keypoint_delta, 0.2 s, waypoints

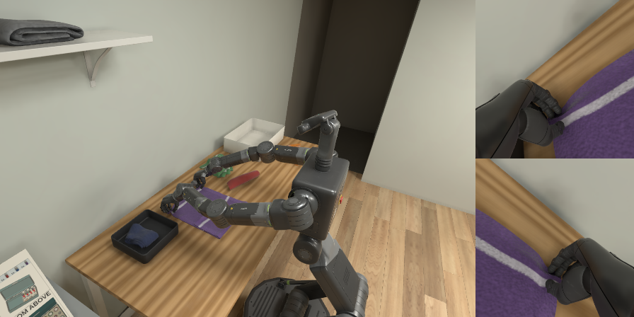R -186 1035 1410, -3 100 2, -87 -4 49, 11, tips 15 36 123, 21 61 125, 4 62 125, -13 62 122, -28 64 110. L -312 1035 1184, -3 100 2, 87 3 -49, 12, tips 15 -35 123, 21 -62 125, 4 -62 125, -13 -62 122, -28 -64 109. Base. Camera 1052, 2 50 86, 100 -5 0

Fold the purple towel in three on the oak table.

R500502500491500505510501495t502512497i500495498m500498499r500496500l500497500 L500503500490500504511501492t502481493i499510497m501505498r500504500l500504500 B500500500
